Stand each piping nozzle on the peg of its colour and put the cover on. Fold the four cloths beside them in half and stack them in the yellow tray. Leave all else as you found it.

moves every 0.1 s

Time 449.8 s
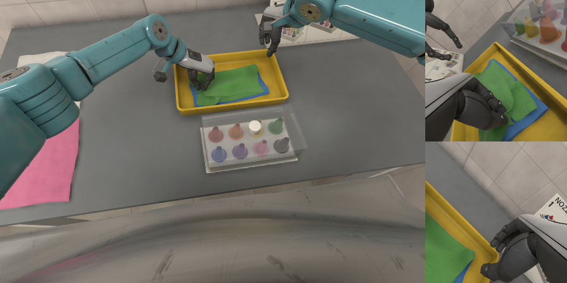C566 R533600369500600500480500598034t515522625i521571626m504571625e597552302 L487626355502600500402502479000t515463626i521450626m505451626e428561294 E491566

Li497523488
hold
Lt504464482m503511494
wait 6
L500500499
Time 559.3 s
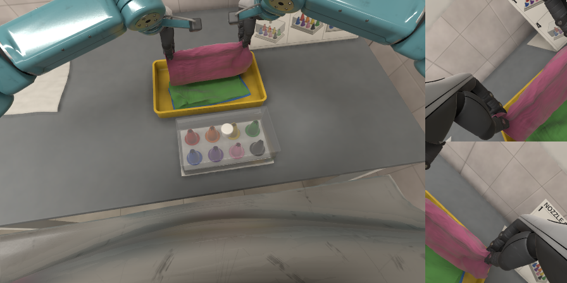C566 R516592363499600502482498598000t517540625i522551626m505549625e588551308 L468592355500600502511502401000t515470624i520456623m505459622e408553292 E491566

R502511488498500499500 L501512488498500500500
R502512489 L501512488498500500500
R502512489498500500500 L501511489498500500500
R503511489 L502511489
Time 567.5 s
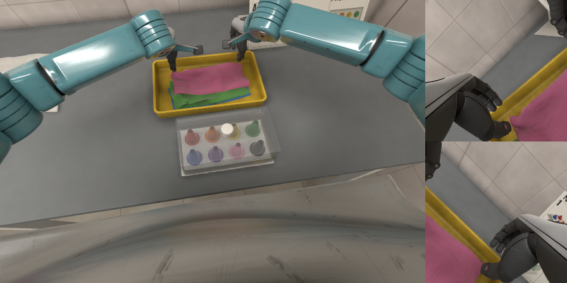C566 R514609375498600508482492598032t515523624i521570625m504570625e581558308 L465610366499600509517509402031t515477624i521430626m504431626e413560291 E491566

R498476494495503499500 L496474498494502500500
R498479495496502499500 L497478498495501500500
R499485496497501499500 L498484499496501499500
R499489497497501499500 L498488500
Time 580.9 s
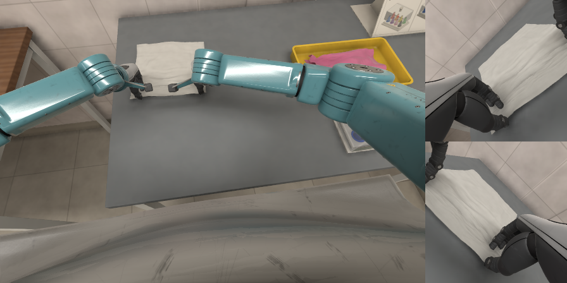C566 R485630357499600502486498599020t515535624i521562625m504579625e557571307 L437629352500600501513501401024t515466626i521437626m504418626e391567274 E491566

Rt500504500 L499504500t500491499
R501505500t500504500 Lt500490499
R501505500t501505500 L499504500t500488499
R501505500 L499504500
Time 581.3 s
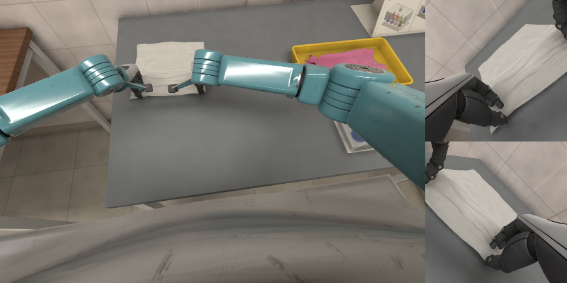C566 R485629356499600502486498599018t515538625i521563625m504579625e557572307 L437629351500600501513501401020t514462627i521437626m504418626e391567274 E491566

R501505500t501506499i500501500 L498504500t501490498i500502500
R501505500t501508499 L498504500t501489497i500506499m500504500
R501504500 Lt501487495i500509498m501506499
Lt501488496i499508498m501506499
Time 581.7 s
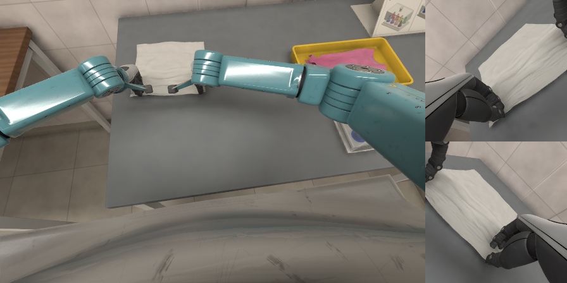C566 R485629356499600501486499599016t514540625i521564625m504579625e558572307 L437630351500600501513501401005t515451624i521443625m504420625e390567274 E491566

Rt501507499 Lt501492497i499506498m500505499
L500503500
Rt501506499 Lt502493498i500505499m500503500
Rt501508497i499495499m500496500 L499503500
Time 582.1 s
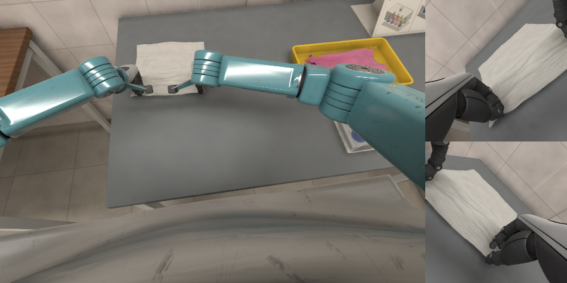C566 R485629356499600501486499599015t514541626i521564625m504579625e558572307 L437630351500600502513502401002t513451624i521443625m504423625e391567274 E491566

Rt501513496i499493499m500495500
Rt501514496i499493499m500495500 Lt503492497i500505498m500502500
Lm500502500
Rt501507498i500496499m500497500
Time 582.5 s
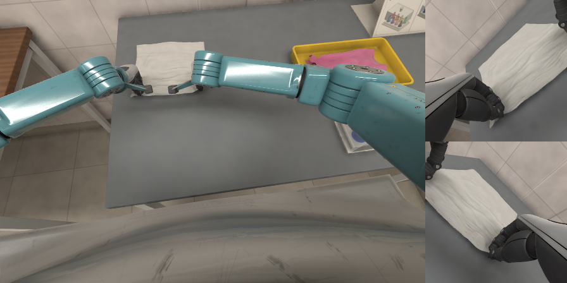C566 R485630356499600502486498599002t514550624i521558625m504574625e558572307 L437630351500600502513502401001t513451624i521444625m504424625e390567273 E491566

hold
Rt502507498
Rt503513494i500492497m500496499 Lt503487495i499509497m500504499
Rt504522489i499486494m500493498 Lt504477490i498515494m500508498
Rt504525487i499483493m500492498 Lt505474487i498517493m500509498
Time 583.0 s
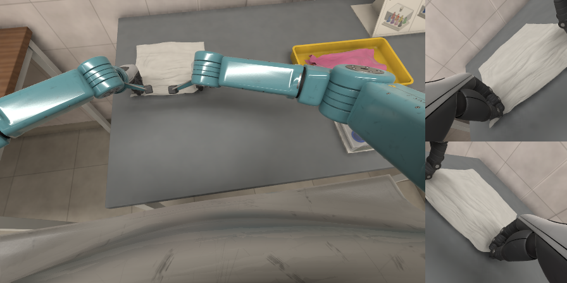C566 R485630356500600502486498599000t514551623i521558625m504572624e558572307 L436630351500600502513502401000t513449623i521444625m505425624e390567273 E491566

hold
Rm500497499 Lt508481490i500517493
R500502499t507515492m500496499
Li499513494
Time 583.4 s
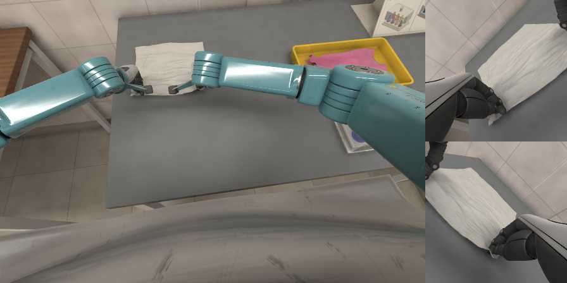C566 R485630356500600502487498599000t511560619i521553623m504568623e558572307 L437630351500600502513502401000t513440619i523454621m504428624e391567273 E491566

L499503500i497506497m500506499
R500503500
Li498507497
Li499508496
Lt507487493
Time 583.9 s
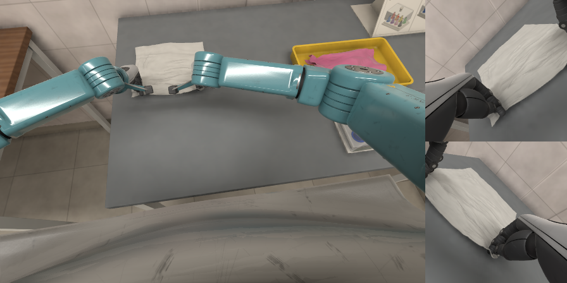C566 R485630356499600502486498599000t512560619i521552623m504568623e558572307 L437630351500600502513502401000t510438618i520454622m503428624e391567273 E491566

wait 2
R500502499 L499502500
R500500499499500500500 L499500500
R500498500 L499498500499499500500
R499496500499500500500 L499496500
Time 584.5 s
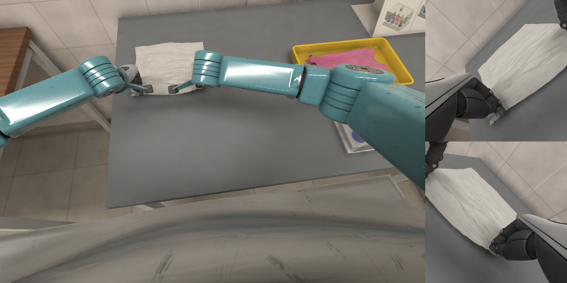C566 R485630356500600501486499599000t512560619i521552623m504568623e558572307 L437630351500600501514501401000t511438619i520454621m504427624e391567273 E491566

R499494500499500500500 L500494500
R499493500 L501493500
R500493500 L501494501499500500500
R500495500499500500500t504487505i500503503m500498502 L500496501
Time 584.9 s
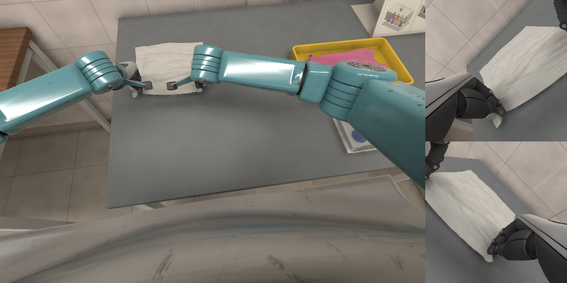C566 R485627355500600500486500599000t512560619i521552623m504568624e558571307 L437627351500600500514500401000t511438619i520454621m504427624e390566274 E491566

hold
Rt504485505i500500502m500497501
Rt504489503i500497501m500495500
Rm500495500
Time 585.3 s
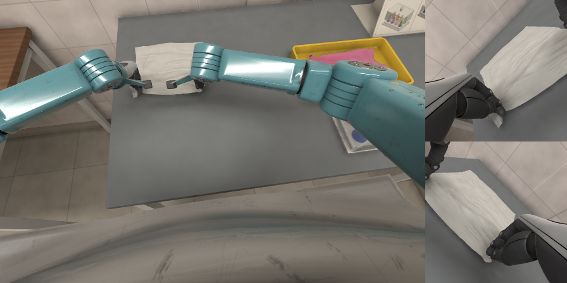C566 R485627356500600499486500599000t511550622i521550625m504564625e558570307 L437627351500600500514500401000t511438619i520454621m504427624e390566274 E491566

Rm500495500
Rt504493502m500495500
Ri501502501m500495500
Rm500495500
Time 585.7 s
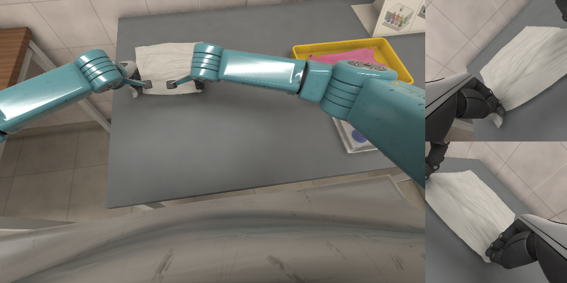C566 R485627356500600500486500599000t511547623i522549625m504558626e558570307 L437627351500600500514500401000t511438619i520454621m504427624e390566274 E491566

Rt503495501m500494500
Rm500494500
Rm500496499
Rt503501500i500499500m500499499
Rt503502499
R500499500 L500499500
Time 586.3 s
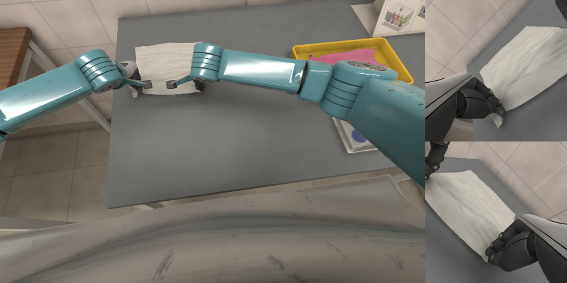C566 R485627356500600500486500599000t512543623i522549625m504554625e558570307 L437627351500600500514500401000t511438619i520454621m504427624e390566274 E491566

R500497500 L500497500
R500495501 L500495501
R500494501 L501493501
R499492500 L501492501
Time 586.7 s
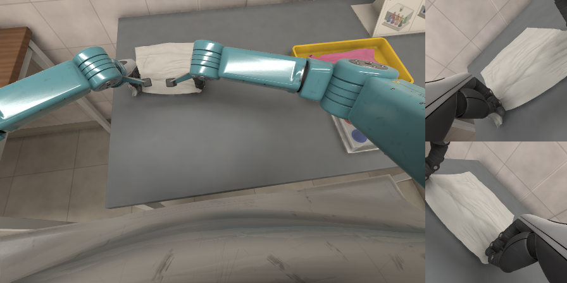C566 R485625356500600500486500599000t512543623i522549625m504554625e558570308 L437625351500600500514500401000t511438619i520454621m504427624e390565274 E491566

R499491500 L500491501
R499491501 L500491501
R500493501 L501492501
R500494501 L501494501
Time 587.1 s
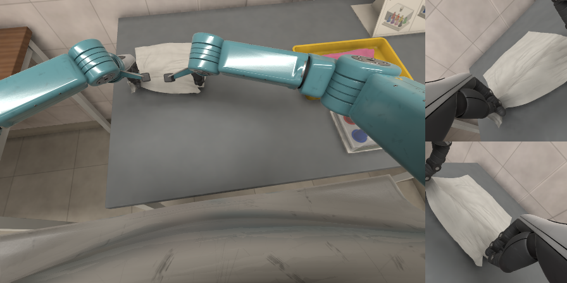C566 R484621356500600500486500599000t512543623i522549625m504554625e558569309 L437621352500600500514500401000t511438619i520454621m504427624e390564275 E491566

R500495501 L500495500
R499496500 L500497500
L500498500500500499500
hold
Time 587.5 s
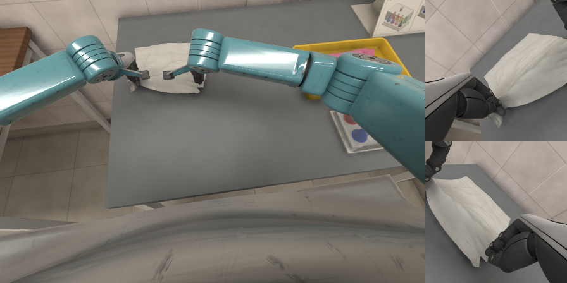C566 R484620356500600500486500599000t512543623i522549625m504554625e558568309 L437620352500600500514500401000t511438619i520454621m504427624e389563275 E491566

hold
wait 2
R500501500t502500500i500501500m500501499
R499502500t502490501i501511502m500509500
R498504499501500499500t502478502i501522502m500516501
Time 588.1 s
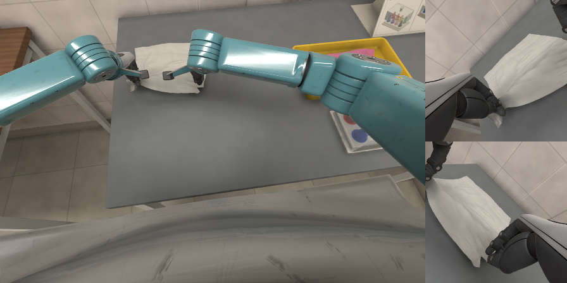C566 R484620356500600500486500599003t513539623i523554626m504559625e558568309 L437620352500600500514500401000t511438619i520454621m504427624e389563275 E491566

R498504499t501475501i500524501m501517500
R498504499i499519499m501514500
R498503499t500491500i499509499
R499503500t501497500m500504500
